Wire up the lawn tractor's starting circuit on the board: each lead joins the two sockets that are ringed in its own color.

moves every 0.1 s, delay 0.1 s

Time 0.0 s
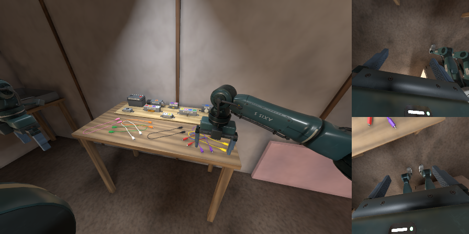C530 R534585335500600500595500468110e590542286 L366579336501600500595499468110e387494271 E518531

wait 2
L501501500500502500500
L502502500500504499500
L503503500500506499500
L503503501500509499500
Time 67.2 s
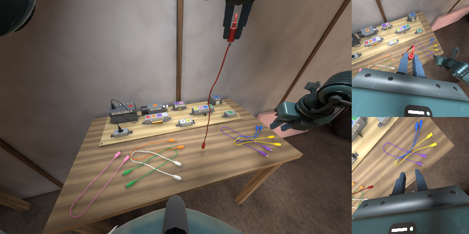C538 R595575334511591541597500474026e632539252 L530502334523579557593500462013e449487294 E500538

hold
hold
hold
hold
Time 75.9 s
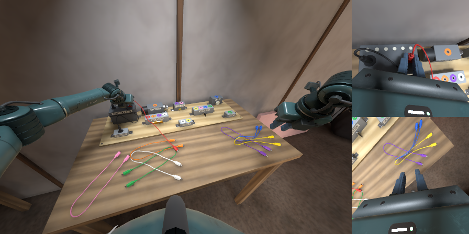C538 R595575334511591541597500474026e632539252 L427595412500573568600500500013e403545304 E500538

L500498502
L500497502
hold
hold
L500500500500500500500
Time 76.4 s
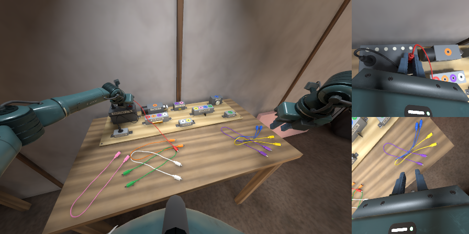C538 R595575334511591541597500474026e632539252 L427595411500574567600500500013e403545304 E500538

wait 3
L500500500500500500510
L500500500500500500508
hold
hold
L500496498
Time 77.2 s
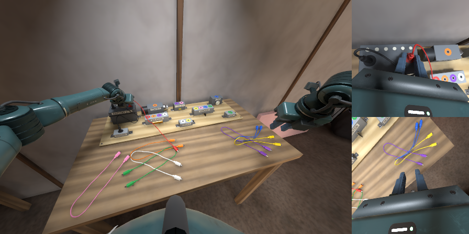C538 R595575334511591541597500474026e632539252 L427595411500574567600500500021e403545304 E500538

L499486492499499500500
L500477485496498500500
L504472477491497499500
L511475471486496499505
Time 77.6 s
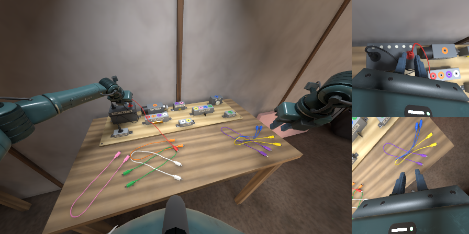C538 R595575334511591541597500474026e632539252 L427588407499576564600500502021e400541302 E500538

L522484468484495499500
L532493468484494499500
L536499470484494499500
L538502470483495498500
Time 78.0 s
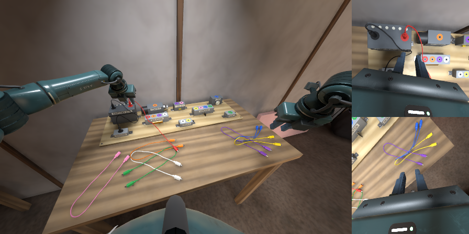C538 R595575334511591541597500474026e632539252 L437582393496589546600500510026e401534303 E500538

L538501470483495497500
L538501470484495497500
L538501471484495497500
L535501472485495498500
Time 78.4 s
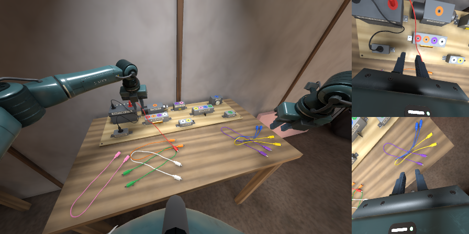C538 R595575334511591541597500474026e632539252 L453583381497597524599499517026e409532307 E500538

L530501476488496498500
L521500483491497498500
L510500492
hold
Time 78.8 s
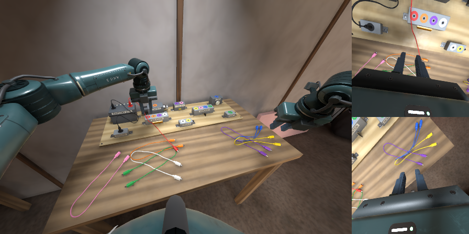C538 R595575334511591541597500474026e632539252 L464583372498600507597500523026e417532310 E500538

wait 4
L499501500
hold
hold
hold
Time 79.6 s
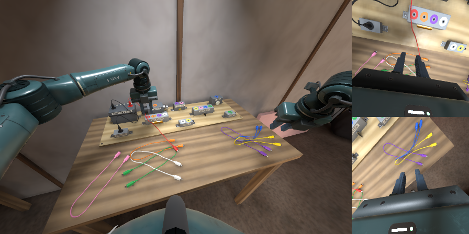C538 R595575334511591541597500474026e632539252 L464583372499600507597500523026e417532310 E500538

B501499502
B504494509
B509486521
B514479533
B518473542
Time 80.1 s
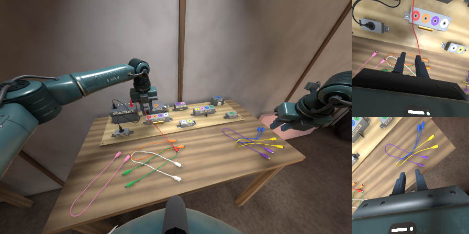C538 R596575334511591541597500474026e633539252 L464583372499600507597500523026e417532310 E500538

B521470547
B522469549
B521470547
B518473542
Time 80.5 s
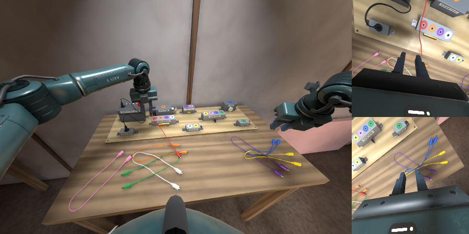C538 R595575334511591541597500474026e632539252 L464583372499600507597500523026e417532310 E500538

B514478533
B510486522
B504494510
hold
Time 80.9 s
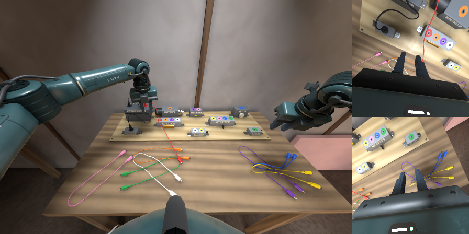C538 R595575334511591541597500474026e632539253 L464583372499600507597500523026e417532310 E500538

hold
hold
hold
hold
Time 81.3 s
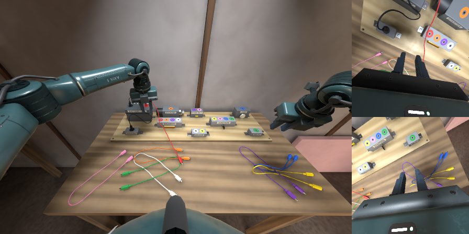C538 R595575334511591541597500474026e632539252 L464583372499600507597500523026e417532310 E500538

hold
L508505491496499499500
L518511482492498498500
L527516473489496497500
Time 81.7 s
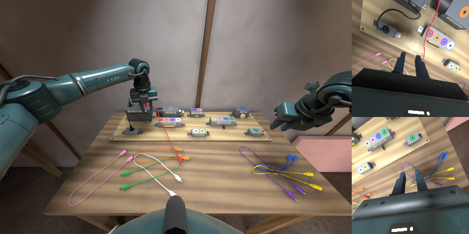C538 R595575334511591541597500474026e632539252 L465584370499600505597500523026e417533310 E500538

L531518467487495497500
L533520465486495496500
L534520465486496495500
L534520465486496495500
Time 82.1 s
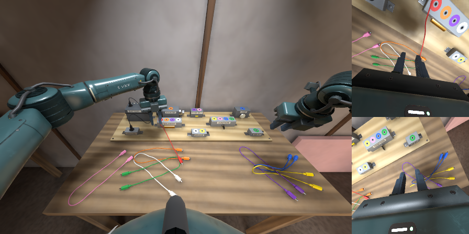C538 R595575334511591541597500474026e632539252 L477591358504599488596500529026e422538312 E500538

L534519465486495495500
L534519465486495495500
L534519465486495495500
L533521466486495494500
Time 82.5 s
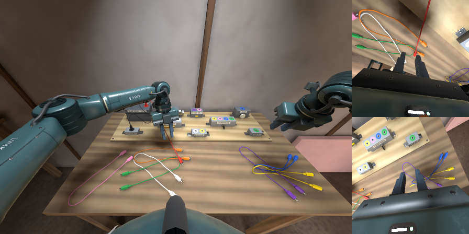C538 R595575334511591541597500474026e632539252 L492600343512594468593500536026e427546313 E500538

L530523469486496494500
L522525476488496495500
L512524484492497496500
L505520491495498497500
